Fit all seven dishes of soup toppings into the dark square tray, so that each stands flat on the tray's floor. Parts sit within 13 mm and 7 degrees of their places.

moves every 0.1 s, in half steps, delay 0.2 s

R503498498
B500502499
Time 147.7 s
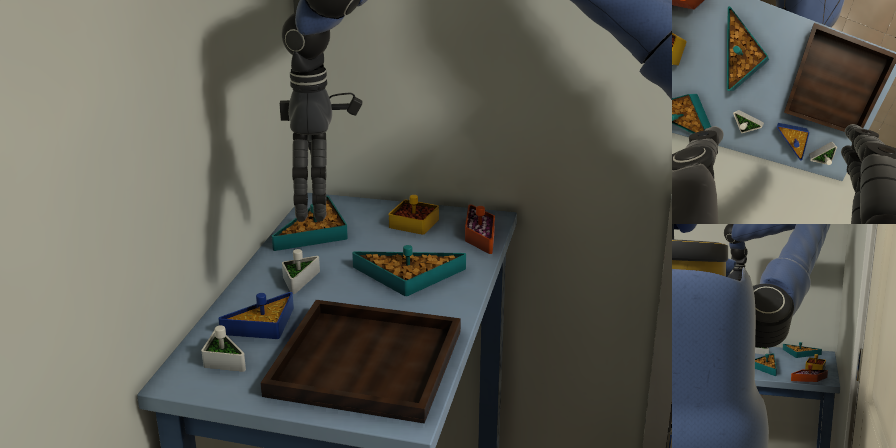C526 R483670634499600500493500400153t500408677i515590678m485590678e568563703

R501496497 B499508497
B497517494
B496525491
B495533488
B495541485
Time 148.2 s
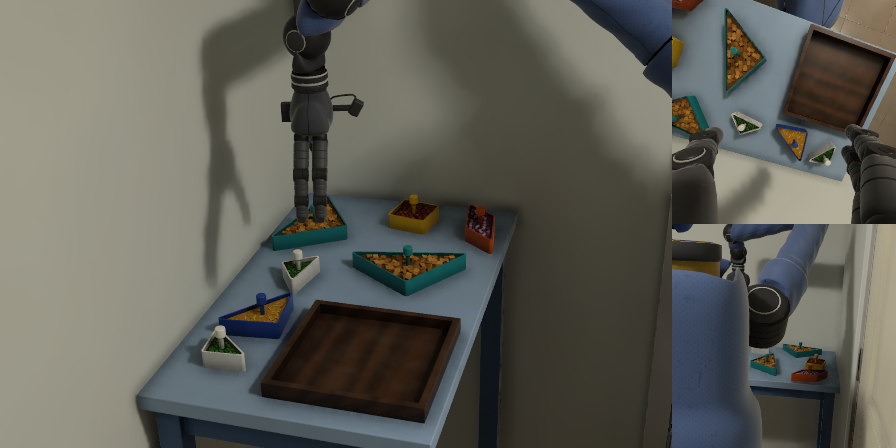C526 R484670630499600500492500400153t500408677i515590678m485590678e571563697

B494548482
B493553480
B492558479
B492563478
B491567476
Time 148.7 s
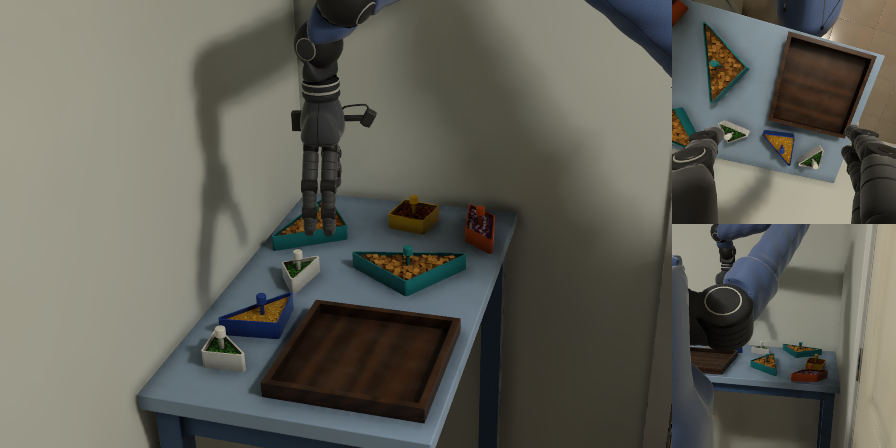C526 R490670617499600500485500401153t500408677i515590678m485590678e580563678

B491569475
B491570474
R502498499 B491571474
B491570475
B491568476
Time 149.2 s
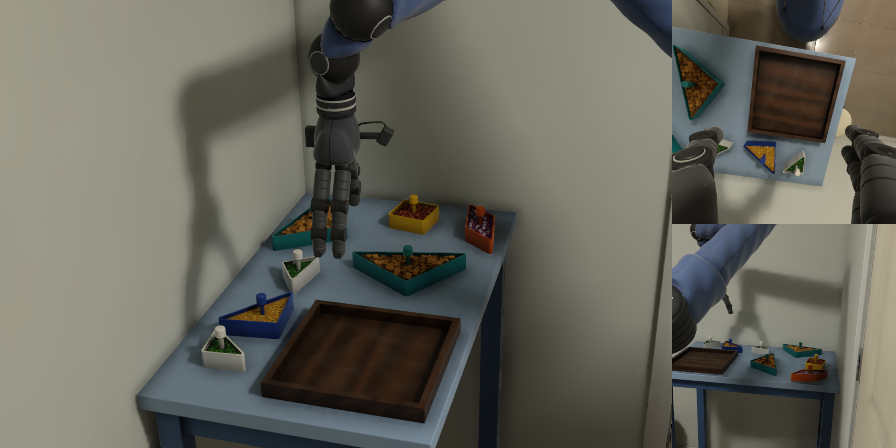C526 R495670599499600500477500403153t500408677i515590678m485590678e589563655

B491566476
B492561477
B493557479
R502498499 B493551482
B494545484
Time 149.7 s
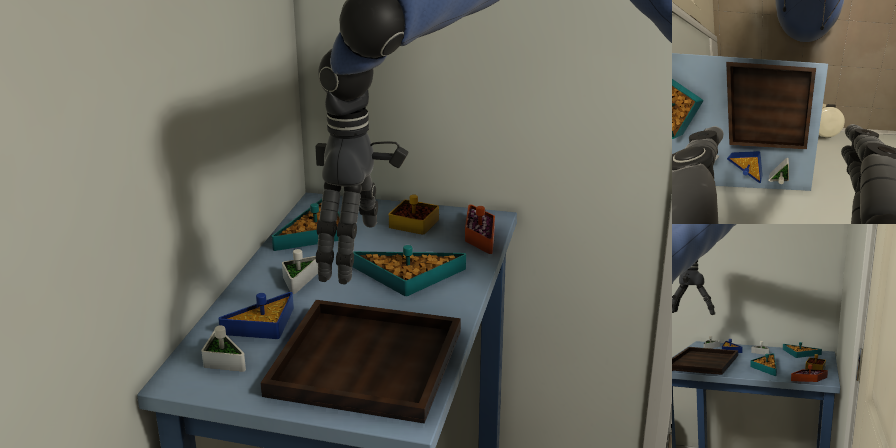C526 R499670578499600500467500405153t500408677i515590678m485590678e599563622

B495537486
B496529489
B497521492
B498513495
hold
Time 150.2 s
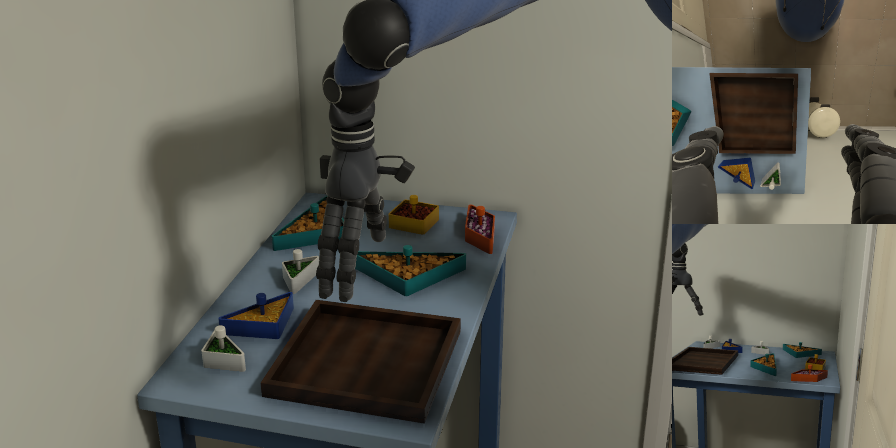C526 R500670568499600500463500407153t500408677i515590678m485590678e602563609

hold
hold
hold
hold
R497500502499494498500t500505500i500495500m500495500
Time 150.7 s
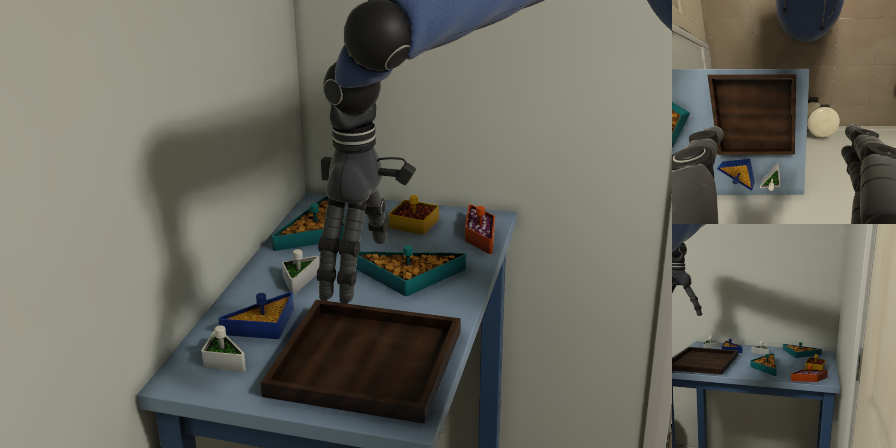C526 R500671567499600500462500407153t500408677i515590678m485590678e602563606

R491504512498486497500t500512500i500488500m500488500
R484510521499476494500
R479512524499470494500t500510499i500490499m500490499
R476512526499468494500t500508499i500490499m500490499
R476512530499464491500t500507500i500489500m500489500
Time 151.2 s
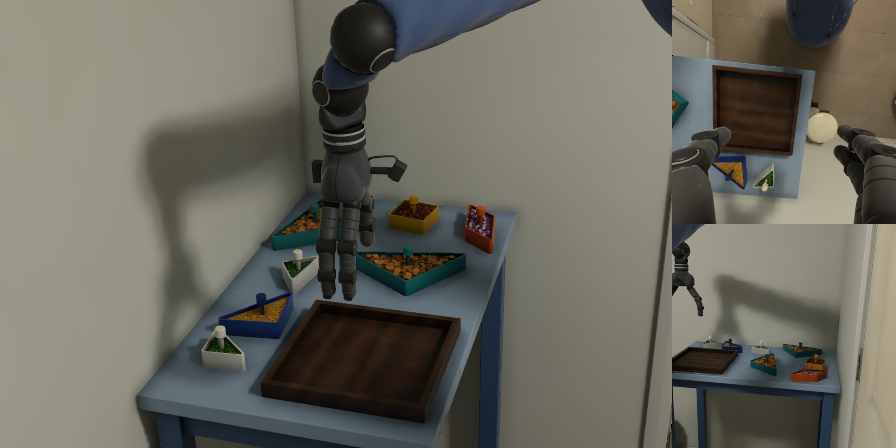C526 R497672571503600499475500403137t500420677i515579679m485579679e600564604

R473512534499464491500t500506500i500488500m500488500e454500457
R471512533500464493500t500506500i500487500m500487500
R471512533502462492500t500507500i500488500m500488500
R472512535502462492500t500508500i500488500m500488500
R470514536504464491500t500508500i500488500m500488500
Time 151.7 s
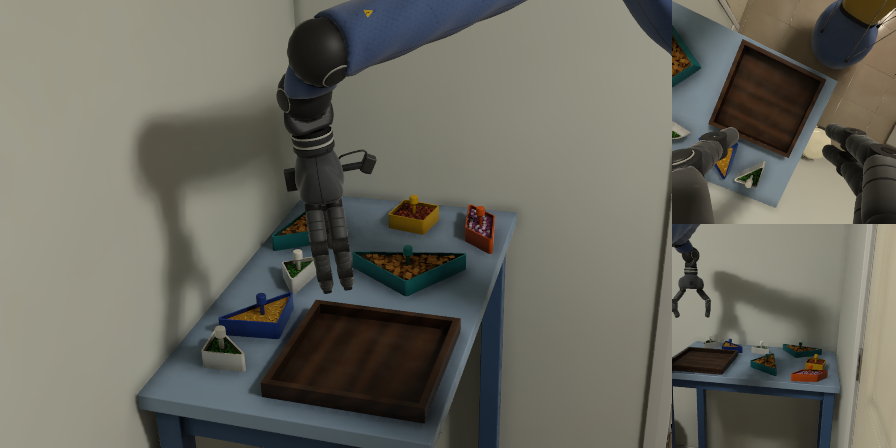C526 R490676580511599500508499400109t500430677i515561678m485561678e590564596

R472514535505464493500t500509500i500488500m500488500
R471512533505462493500t500509500i500488500m500488500
R472512535505462493500t500510500i500488500m500488500
R472514535505464493500t500510500i500488500m500488500e449534460
R472514535506464494500t500511500i500488500m500488500e450548478
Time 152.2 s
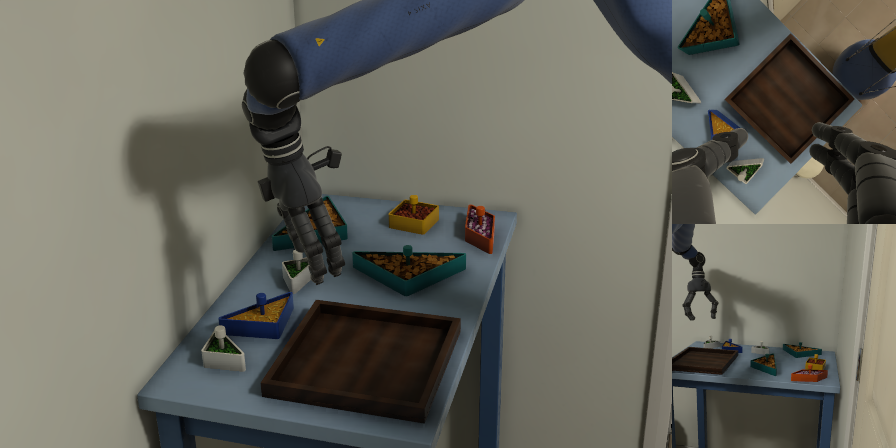C526 R481681592519598508546499411076t500444677i515542678m485542678e574566579

R473514537508464493500t500512500i500488500m500488500e453552483
R473516534508462493500t500512500i500489500m500489500e455550482
R474514531509462495500t500512500i500495500m500495500e460546484
R474514531509464495500t500512500i500496500m500496500e467544487
R476516530509464495500t500512500e471540489
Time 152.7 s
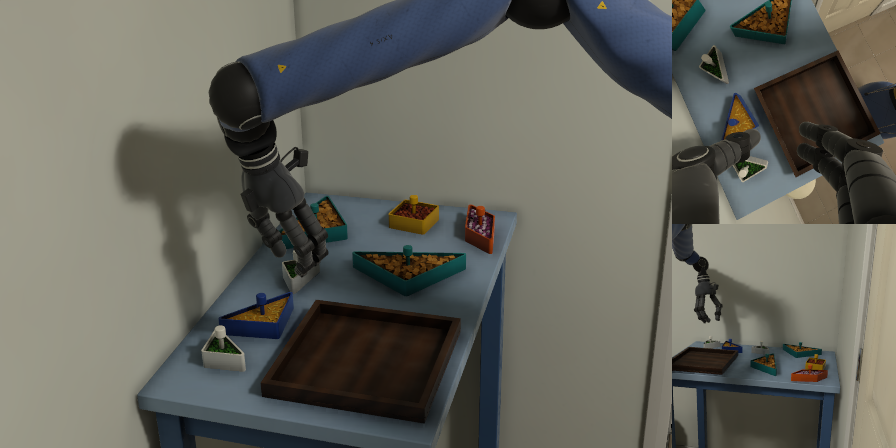C526 R473685602520596520573499432043t500461677i515526678m485526678e565577574

R476516530510462497500t500503499i500496499m500496499e475532494
R478518529510462497500t500511496i500489497m500489497e483530498
R479518528510462497500t500503499i500498499m500498499e488526503
R479518528511462498500t500511497i500494498m500494498e491518505
R480518525511464498500t500498502i500506502m500506502e495516507
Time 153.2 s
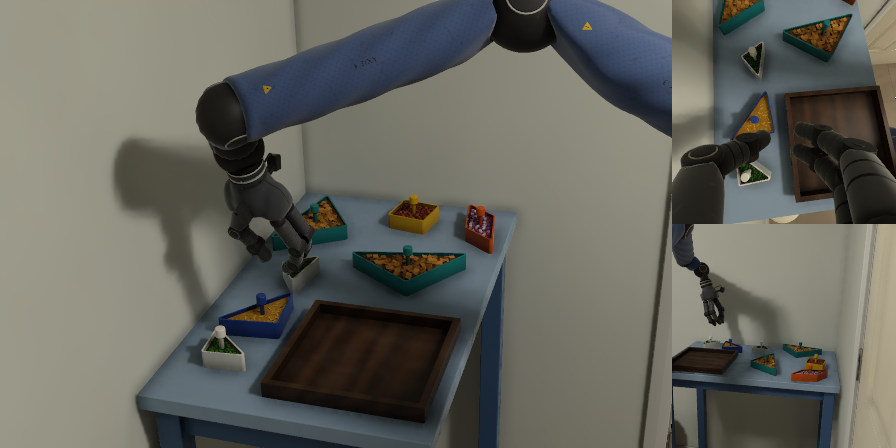C526 R466691611515593534592499461022t500475674i515519676m485519676e561583573

R483520522509464499500t500498502e499514514
R484522521509462499500e506512522
R487524521510462501500e510518538
R488524519510464501500e513528550
R490522515508468502500e514530552
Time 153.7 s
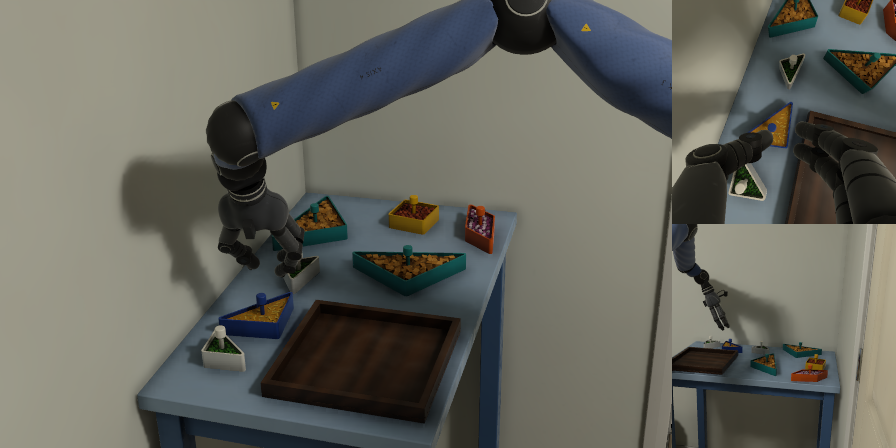C526 R461696618505590544600499491028t500474676i515524678m485524678e562584577

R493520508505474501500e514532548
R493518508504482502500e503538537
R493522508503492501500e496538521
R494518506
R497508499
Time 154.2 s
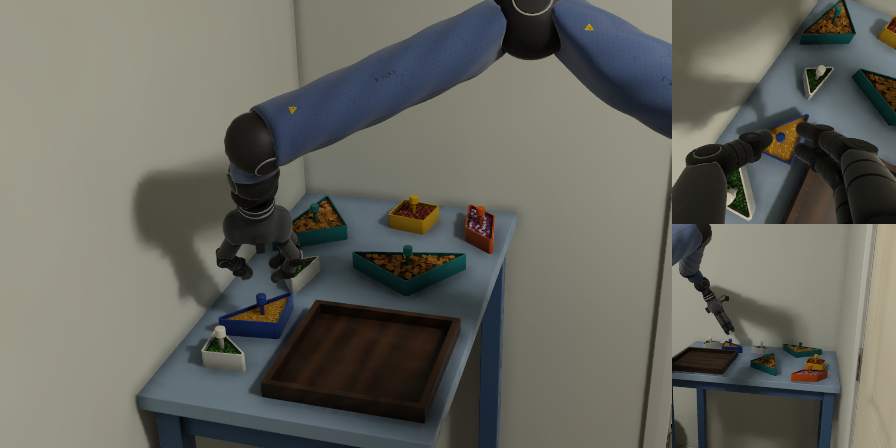C526 R458704623493587549599500515028t500474677i515525678m485525678e566591590

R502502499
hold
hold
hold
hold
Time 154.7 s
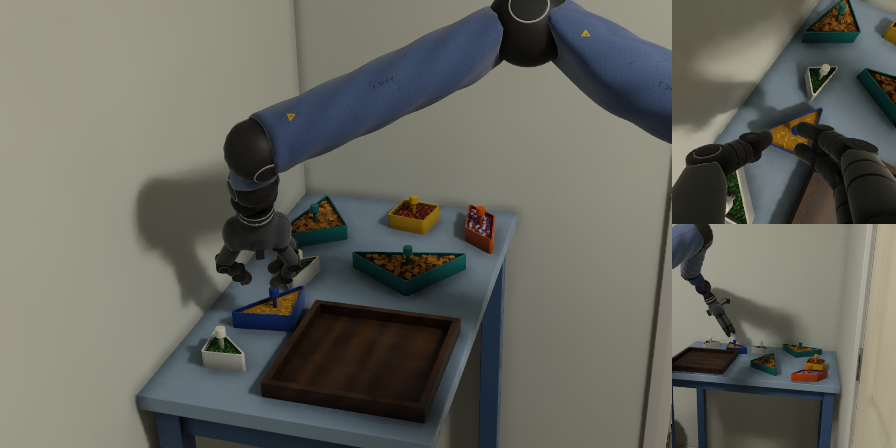C526 R457706623493587549599500515028t500474677i515525678m485525678e565592590

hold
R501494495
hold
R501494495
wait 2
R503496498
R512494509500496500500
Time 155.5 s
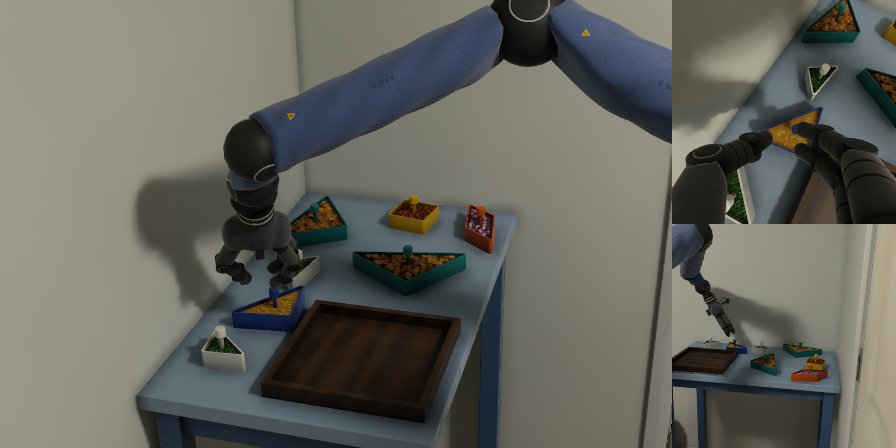C526 R457705623493587549599500515028t500474677i515525678m485525678e565592590

R522492517500494500500
R526494522500494500500
R522498517500494500500
R513498511
R507498505500498500500e506518518
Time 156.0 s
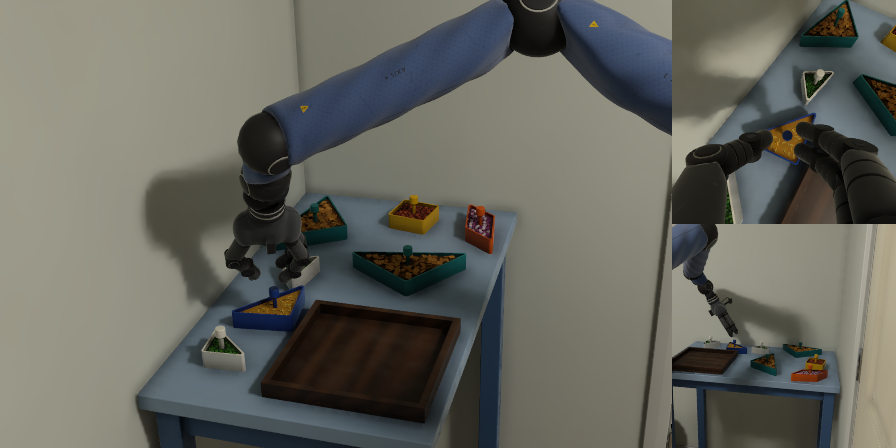C526 R462705627491587549598500519028t500474677i515525678m485525678e571590595

Re502526520
hold
hold
hold
R502506499i500499500m500499500
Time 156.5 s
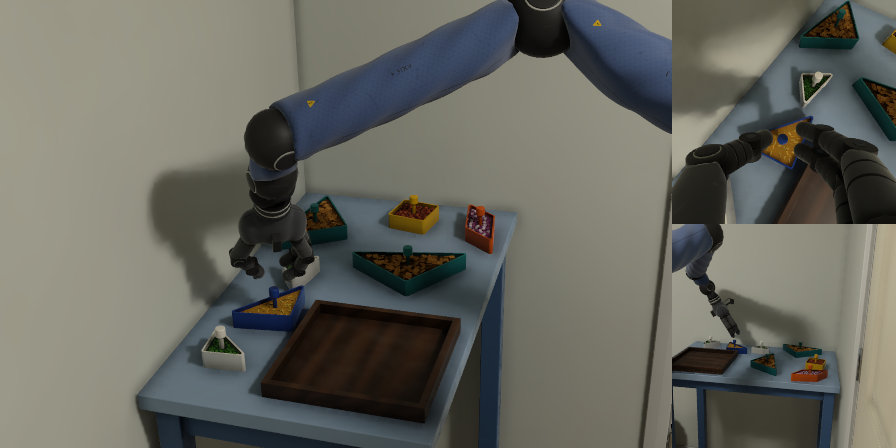C526 R462705628490587549598500520028t500474677i515525678m485525678e572592599

R498520501t500503499i500497499m500497499
R498532501t500503500i500496500m500496500
R500538500t500505500i500495500m500495500
R502538499i500496500m500496500
R501530497t500504500i500495500m500495500
R501520497t500505500i500495500m500495500
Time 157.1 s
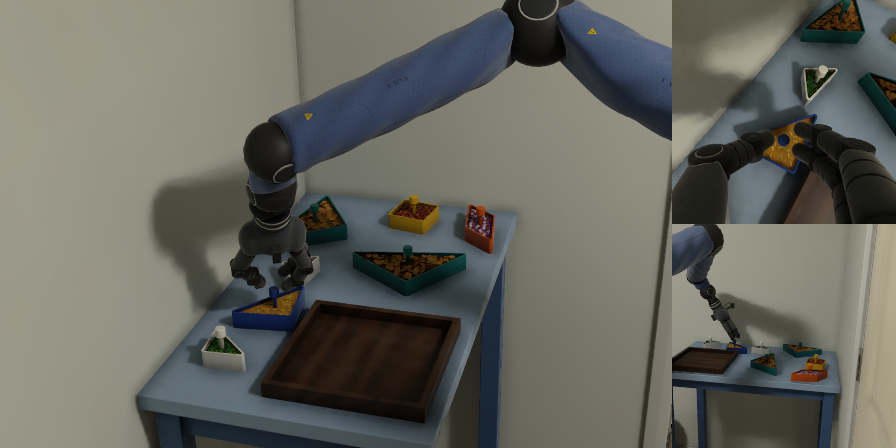C526 R462712629491587549598499520022t500477676i515521678m485521678e570596599

R501512497
Rt500501500i500495500m500495500
Rt500499500i500495500m500495500
Ri500495500m500495500
R501500497t500499500i500495500m500495500
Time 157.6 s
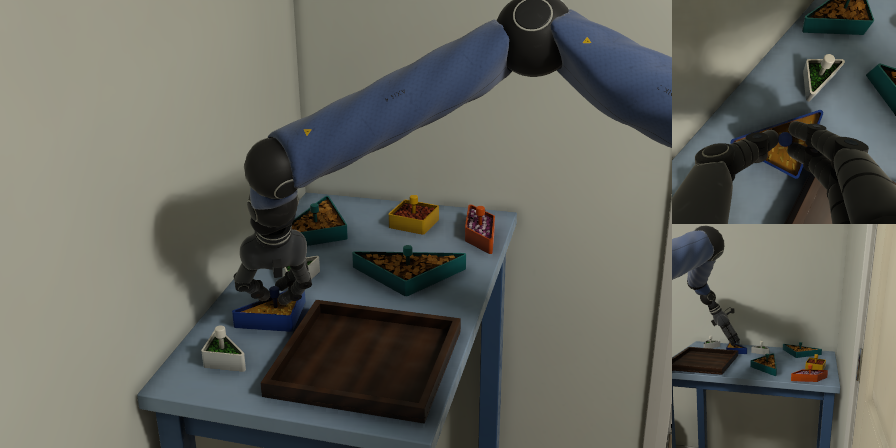C526 R462717629491587549598499520011t500481677i515514678m485515678e569599600

Rt500504499i500498499m500499499
Rt500509497i500496498m500496498
Rt500513495i500494496m500494497
Rt500512495i500493496m500493497
Ri500492497m500493498
hold
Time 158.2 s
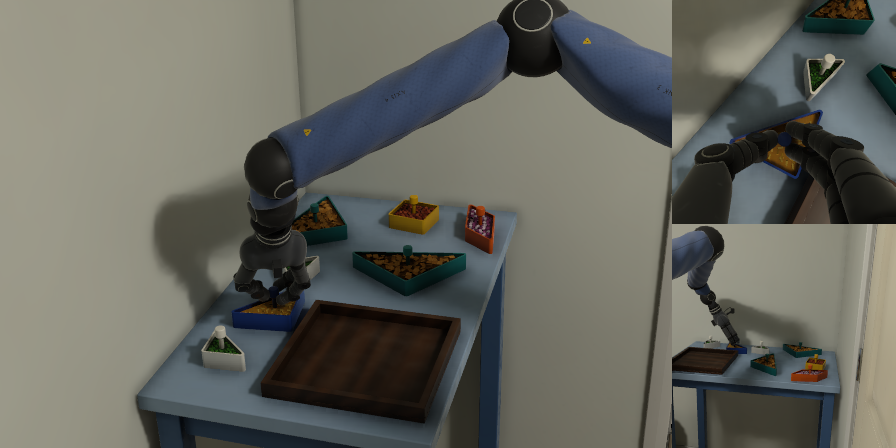C526 R462718629491587549598499520007t500483676i515511678m485512677e569599600

R502494496
R504478495
R509458495501496502500t500509496i500494497m500495498
R524444490501484502500t500508497i500495498m500495498
R544446484500474500500t500507498
R557460478497468499500t500508497e576480567
R560480476497464499500t500510497i500494498m500493498e581504580
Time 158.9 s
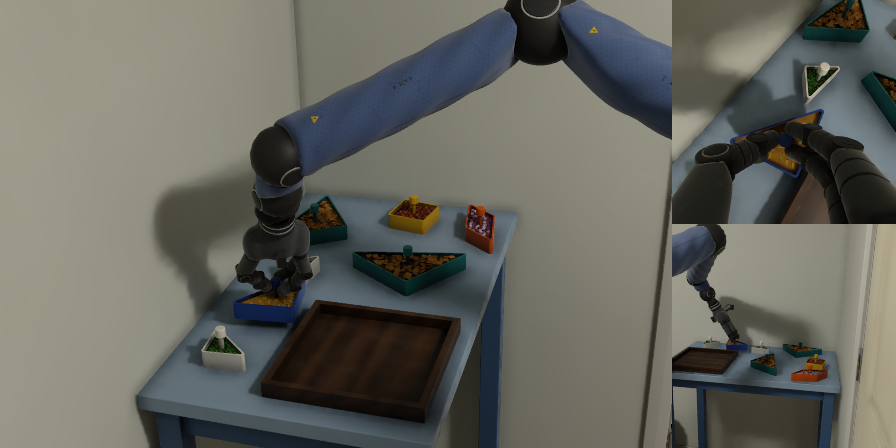C526 R465710628486587548596500528006t500483676i515511678m485512677e578590605

R561494478497462499500t500511496i500493497m500493497e584522585
R560496476499462498500e582524577
R562496475499462498500i500492497m500492497e583526572
R561496474499462498500e585536571
R562496475497462499500e587534565
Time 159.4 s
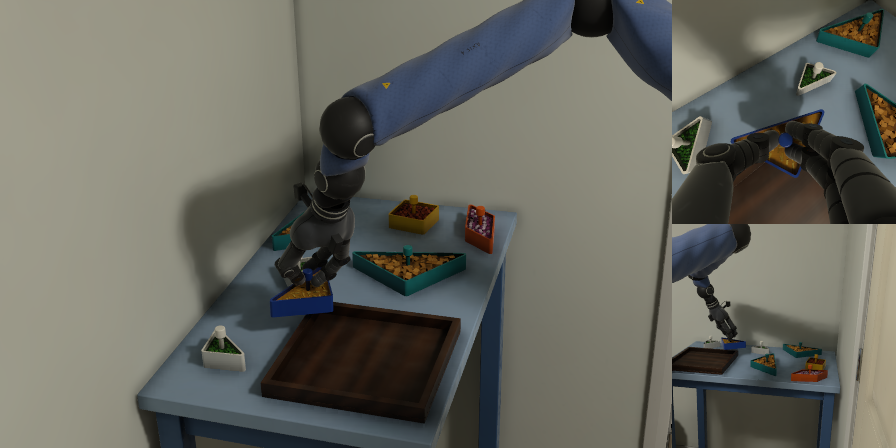C526 R481706622472587540581499558006t500483676i515511678m485512678e602592626

R563498477497462499500
R561496478499462498500
R563498477499464498500
R560498476497462499500
R560498476497462499500e588542544
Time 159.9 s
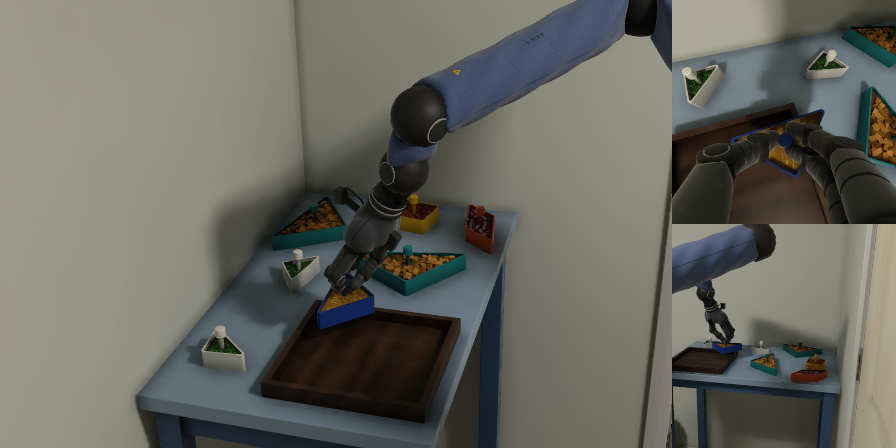C526 R497706615460587528556499583006t500483676i515511678m485512678e625597640

R561498478499462498500e588554544
R561498478499462498500
R561500478499462498500
R559498477499464498500
R552500479499468498500
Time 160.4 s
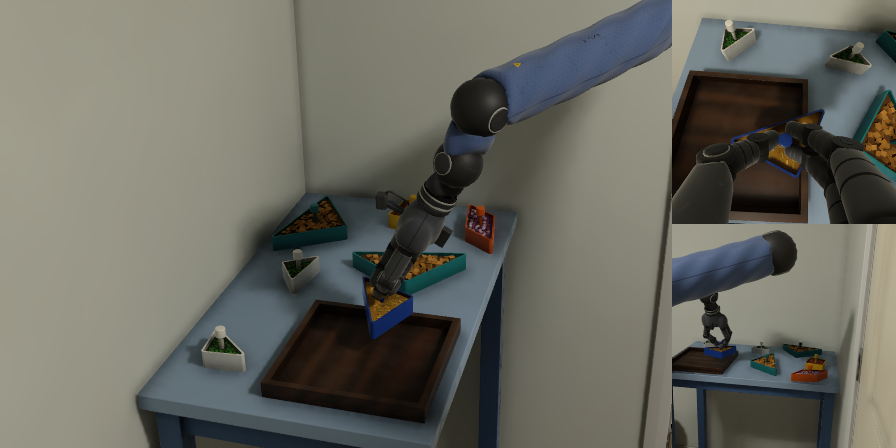C526 R512706610454588514528499596006t500483676i515511678m485512678e644606648

R543502482499472498500
R532502488499480498500
R524502490499486498500
R514500492499490498500
R509500495
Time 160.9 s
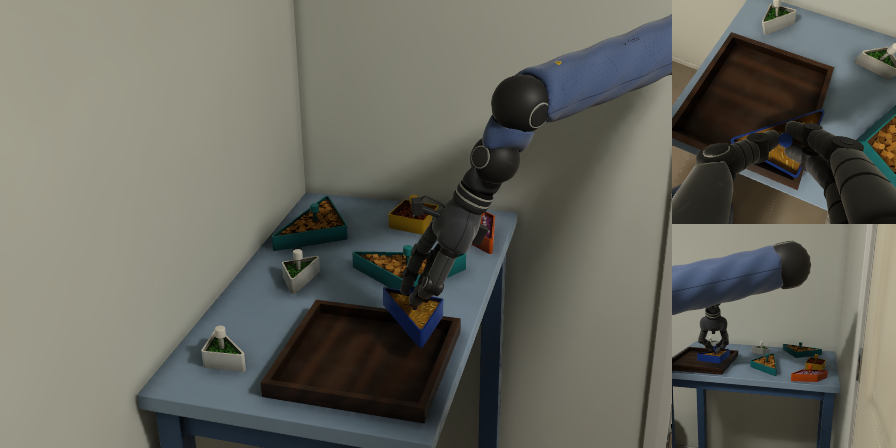C526 R525707605453588501499499600006t500483676i515511678m485512678e661613653

hold
R502498499500500500500
R501496497
hold
hold
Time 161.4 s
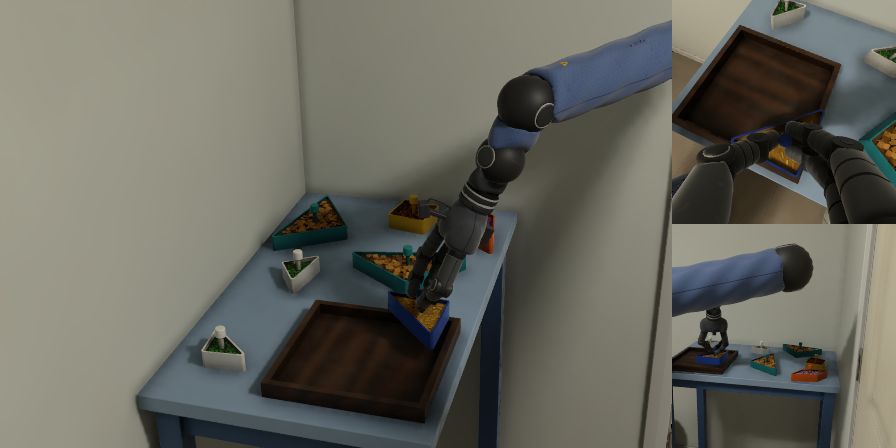C526 R527708604454589499496499600006t500483676i515511678m485512678e662614653

hold
R500498496500496500500
R500502493500494500500
R500504493501494497500e497496499
R500504496
R500508496500498500500
R502516496
